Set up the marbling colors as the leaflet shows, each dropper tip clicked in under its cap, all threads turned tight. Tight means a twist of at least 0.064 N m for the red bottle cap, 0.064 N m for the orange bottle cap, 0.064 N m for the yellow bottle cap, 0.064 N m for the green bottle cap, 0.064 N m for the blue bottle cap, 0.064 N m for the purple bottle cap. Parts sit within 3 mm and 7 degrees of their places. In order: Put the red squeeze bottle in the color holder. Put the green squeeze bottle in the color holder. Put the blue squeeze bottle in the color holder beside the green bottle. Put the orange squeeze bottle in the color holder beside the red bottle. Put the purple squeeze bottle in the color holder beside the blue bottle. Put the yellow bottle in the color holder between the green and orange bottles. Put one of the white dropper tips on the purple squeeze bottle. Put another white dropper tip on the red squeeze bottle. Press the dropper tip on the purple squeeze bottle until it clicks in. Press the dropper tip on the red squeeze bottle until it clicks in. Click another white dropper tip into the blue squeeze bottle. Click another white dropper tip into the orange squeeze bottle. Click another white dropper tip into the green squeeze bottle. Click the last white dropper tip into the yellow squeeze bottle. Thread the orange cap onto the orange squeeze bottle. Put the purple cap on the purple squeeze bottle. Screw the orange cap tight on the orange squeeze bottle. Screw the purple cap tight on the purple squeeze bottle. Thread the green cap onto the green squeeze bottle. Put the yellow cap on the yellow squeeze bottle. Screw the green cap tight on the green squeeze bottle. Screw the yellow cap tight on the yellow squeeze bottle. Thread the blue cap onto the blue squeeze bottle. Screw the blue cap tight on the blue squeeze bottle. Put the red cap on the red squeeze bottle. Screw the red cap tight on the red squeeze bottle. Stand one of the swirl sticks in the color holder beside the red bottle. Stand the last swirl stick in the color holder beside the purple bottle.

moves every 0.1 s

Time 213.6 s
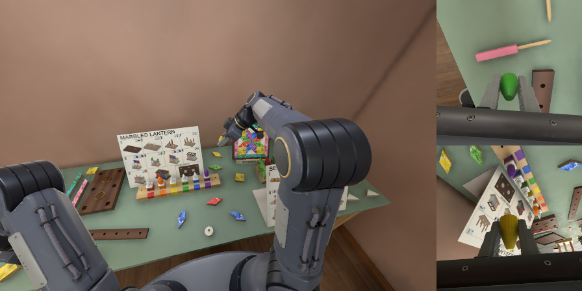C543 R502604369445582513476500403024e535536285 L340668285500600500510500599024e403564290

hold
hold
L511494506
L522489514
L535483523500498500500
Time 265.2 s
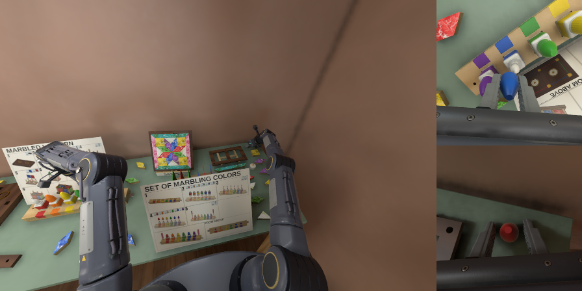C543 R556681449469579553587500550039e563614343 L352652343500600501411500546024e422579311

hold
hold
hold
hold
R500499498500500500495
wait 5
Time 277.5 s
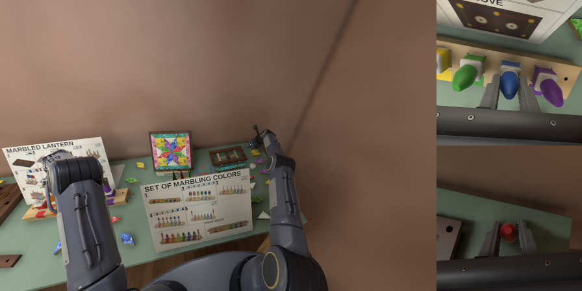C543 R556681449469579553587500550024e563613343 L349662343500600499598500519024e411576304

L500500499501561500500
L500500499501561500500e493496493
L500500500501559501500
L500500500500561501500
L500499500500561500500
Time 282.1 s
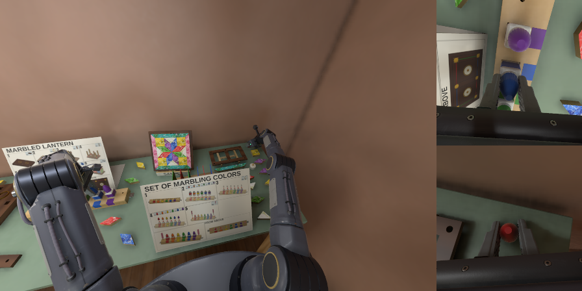C543 R556680449469579553587500550024e563613343 L349663343500600500528500404024e404572297

L500499499500524500500
L500500499500521500500
L500500499501519501500
L500500499501519501500
L500499499500518500500
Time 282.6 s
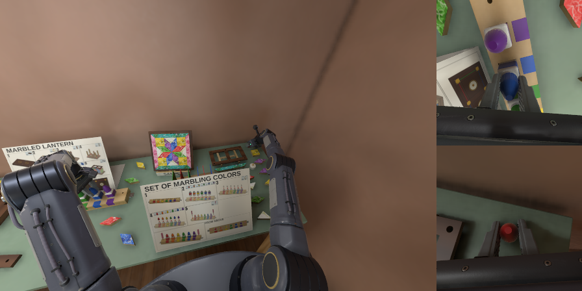C543 R556680449469579553587500550024e563613343 L349663343500600500482500402024e402571295

L500499499500513500500
L500499499500507500500
L500499499500497500500
hold
hold
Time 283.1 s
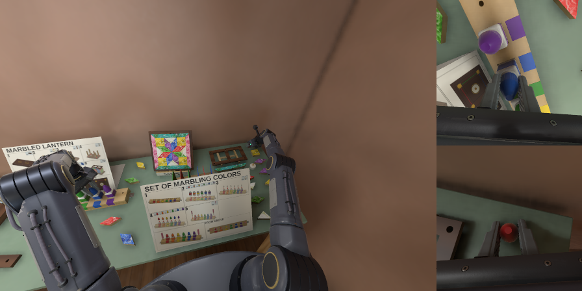C543 R556680449469579553587500550024e563613342 L349663343500600500474500403024e401571294

hold
hold
L501499499500500500516
hold
hold
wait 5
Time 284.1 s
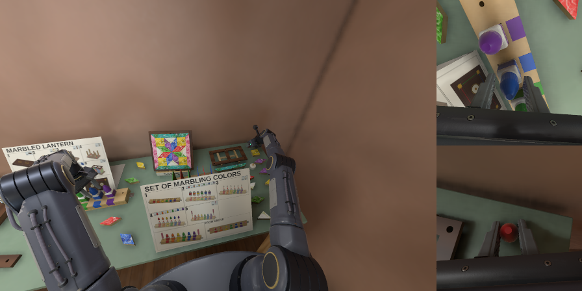C543 R556680449469579553587500550024e563613342 L349663343500600500474500403040e401571294

R500487496500499500500 L500488499
R499474493500498499500 L501477498
R497464483499495498500 L503468495
R493465473497490496500 L507468492
R485468466496486495500 L515472488
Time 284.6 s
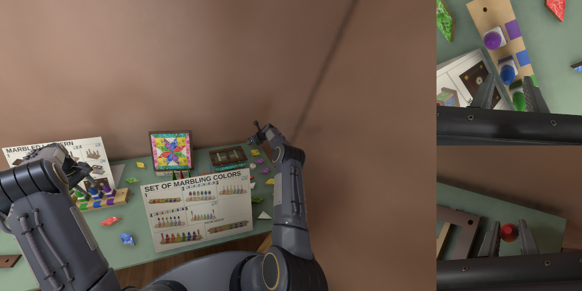C543 R555668443468581550582498557024e566596339 L350651342500600500474500403040e403565290

R476473463496484495500 L521479486
R465476461496482495500 L523487487
R459478460495480495500 L520494490
R454479461495479496500 L512498494
R452480462496479497500
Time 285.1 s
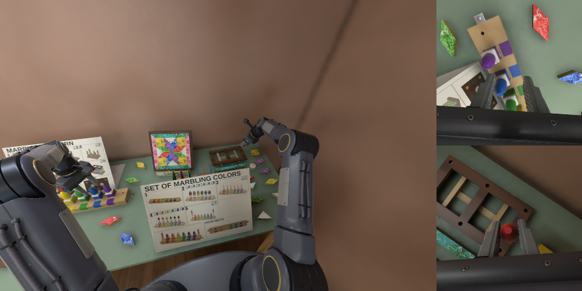C543 R537656424462587532560497580024e562575332 L360645337500600500474500403040e409555284

R450481462496479498500
R451482462496479499500 L500500499
R450482462497479500500
R450483463498479501500
R449484463498479502500
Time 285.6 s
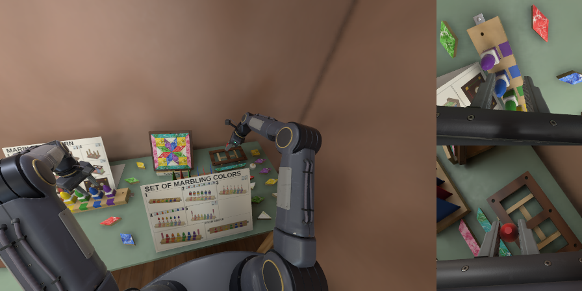C543 R513647406456589514529500596024e556566327 L360646336500600500474500403040e409555284

R450485464498479502500
R453489466498480503500
R456492468498482503500
R465497474499487503500e486501502
R476500482499491502500e489502502
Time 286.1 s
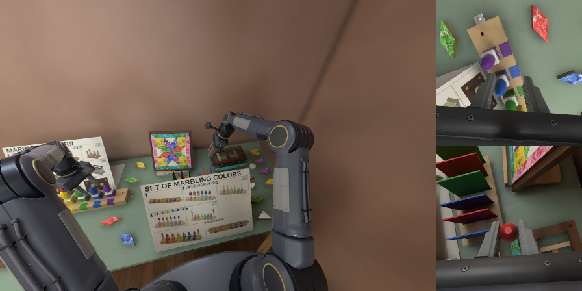C543 R489642389451587494494503600024e549563326 L360646336500600500474500403040e409555284

R489501491500495502500e494502502
R497499497500498501500e498502502
hold
hold
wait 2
R501500500
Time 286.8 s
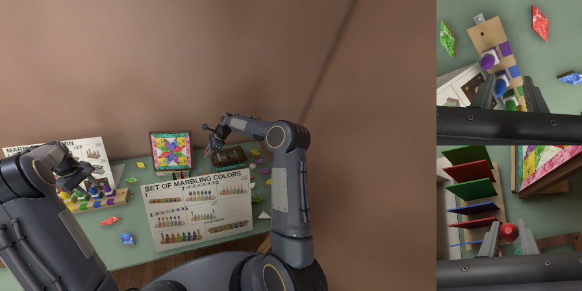C543 R484642386450586491488504599024e548564326 L360646336500600500474500403040e409555284

hold
R501500500
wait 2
R501499499
B500503500
B500509500
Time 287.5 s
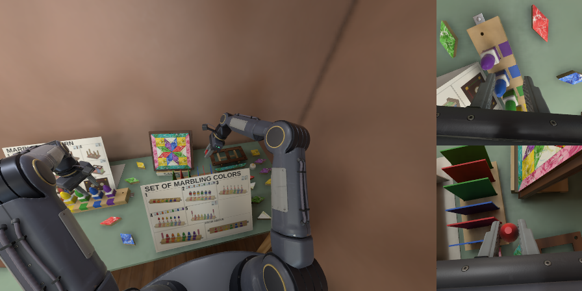C543 R484642386450586491488504599024e548564326 L360646336500600500474500403040e409555284

B500516500
B500523500
B500530501
B500536501
B500542500
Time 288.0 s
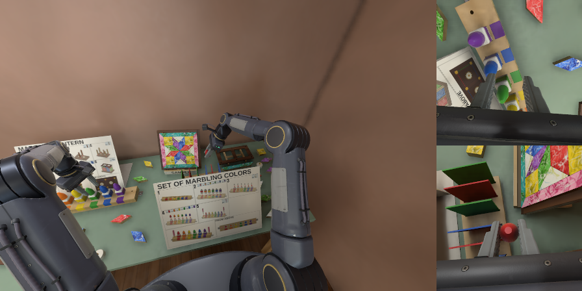C543 R484642386450586491488504599024e548564326 L360645336500600500474500403040e409555284

B500547500
B500552501
B500557501
B501562500
B501566501
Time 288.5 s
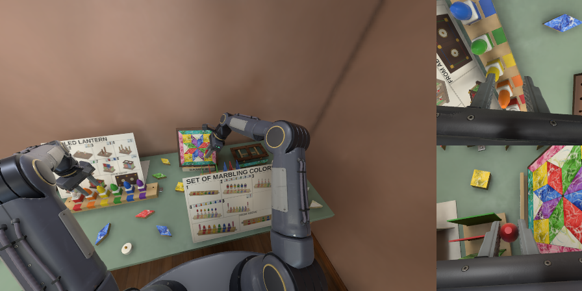C543 R484642386450586491488504599024e548564327 L360645336500600500474500403040e409555284

B500570501
B500573501
B500573501
B500574501
B500575501
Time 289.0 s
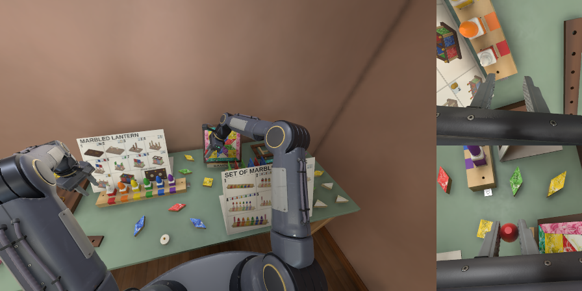C543 R484642386450586491488504599024e548564327 L360646336500600500474500403040e409555284

B500576501
B500576501
B501575501
B501573501
B500570500
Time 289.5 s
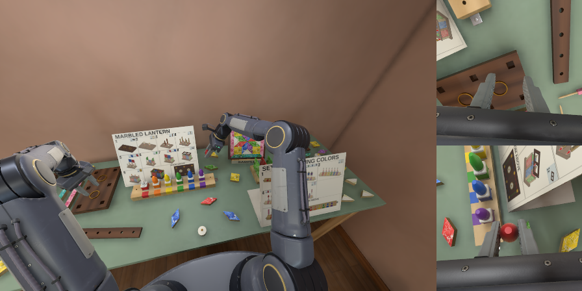C543 R484642386450586491488504599024e545564326 L360646337500600500474500403040e406555283

B500568500
B500563501
B500561501
B500557501
B500551501
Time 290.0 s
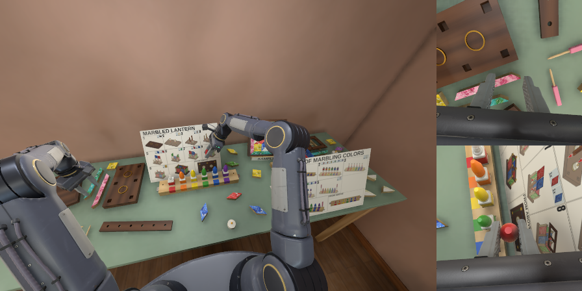C543 R484642386450586491488504599024e549564327 L360646336500600500474500403040e410555284

B500545501
B500539500
B500534500
B500527500
B500521500
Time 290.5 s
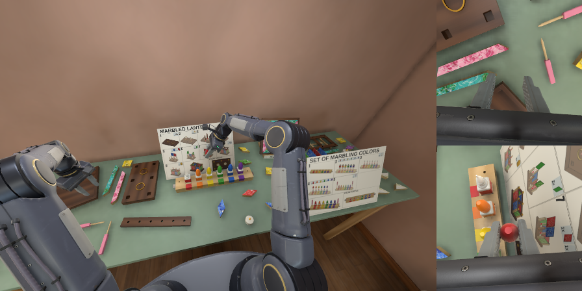C543 R484642386450586491488504599024e549564327 L360646337500600500474500403040e410555284

B500515500
B500507500
hold
hold
R489502494500497501500
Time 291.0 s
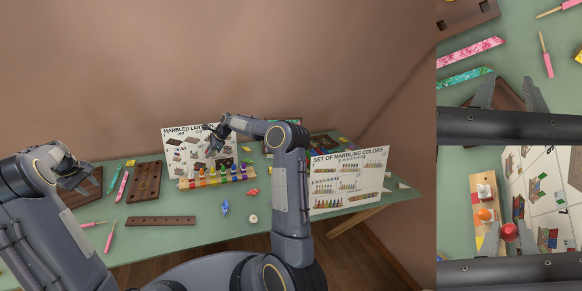C543 R484642386450586491488504599024e548564327 L360645336500600500474500403040e409555284

R473504488500494502500
R457506482500490503500
R451507476500487505500
R455510469500485506500
R465511465500485507500
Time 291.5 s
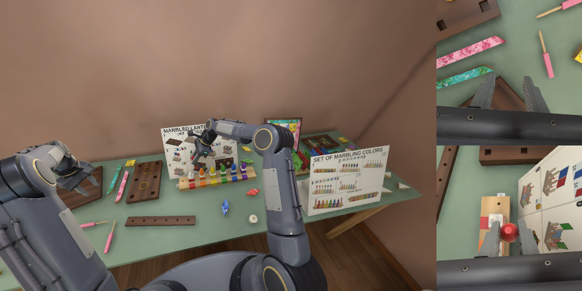C543 R464646376447583481469503595024e540569330 L360646336500600500474500403040e410555284

R479511466500488506500
R492509473500492505500
R499505485500496503500
R501502494
hold
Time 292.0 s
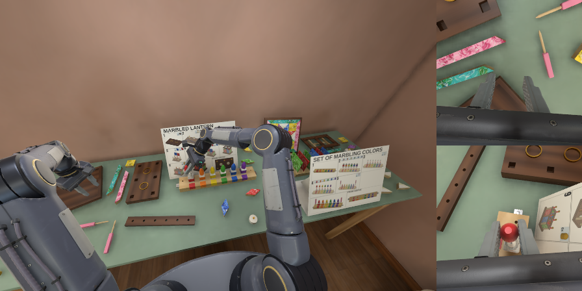C543 R458650366444579474457500590024e540570331 L360646336500600500474500403040e409555284

hold
R508501503
R512503505
R511503504
hold
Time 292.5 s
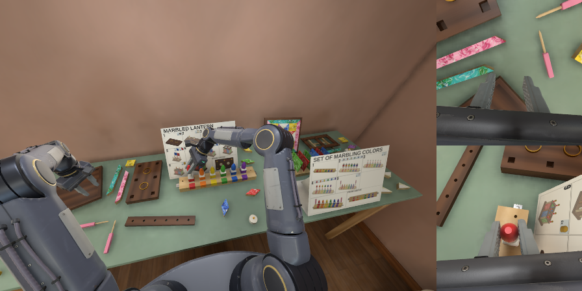C543 R461651367444579474457500590024e542571331 L360646336500600500474500403040e409555284

hold
hold
hold
R501504500
R501510500
R501513500
